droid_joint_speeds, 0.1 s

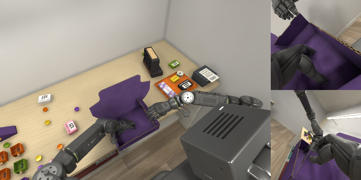R joints 22 64 -40 128 112 -34 -53, 381 -89 133, 13 56 -82, 18 80 57, 24, tips 13 22 104, 18 59 106, 3 58 105, -10 60 102, -23 61 92. L joints 77 39 -102 101 -79 40 137, 441 42 13, 1 -3 -100, 5 100 -3, 81, tips 13 9 103, 18 -89 104, 3 -90 105, -11 -90 102, -23 -88 86. Torso joints 739. Base. Camera 102 182 865, 53 -32 -79, -54 -84 -2

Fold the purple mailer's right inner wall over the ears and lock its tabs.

[-0.63, 0.47, 0.72, -0.13, 0.99, -0.27, -0.86, 0.72, 0.000, 0.000, 0.000, 0.000, 0.000, 0.000, 0.000, 0.000, 0.000, 0.000, 0.000, 0.000, 0.000, 0.000, 0.000, 0.00, 0.00, 0.00, 0.00, 0.00, 0.00, 0.00, 0.00, 0.000, 0.000, 0.000, 0.000, 0.000, 0.000, 0.000, 0.000, 0.000, 0.000, 0.000, 0.000, 0.000, 0.000, 0.000, 0.000, 0.000, 0.000, 0.00]
